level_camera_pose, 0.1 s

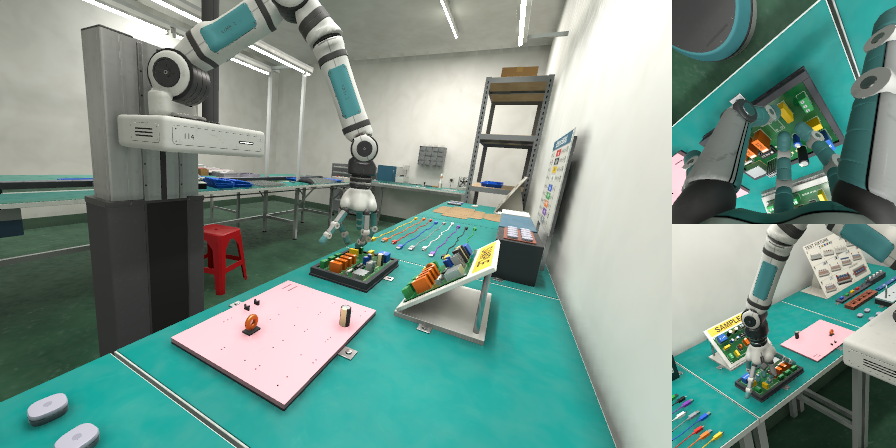R 72 225 816, 0 100 -1, 88 0 -48, 25, tips 0 -20 147, 113 -37 129, 13 18 147, -12 16 147, -113 -37 129. Base. Camera 275, 2 22 98, 100 -9 0
R518556454500600499588500452025t500500500i500500500m500500500r500500500l500500500 B500500500

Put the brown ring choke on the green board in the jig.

R516554449500600500588500452020t500504499i498501502m498496498r501497499l502501502
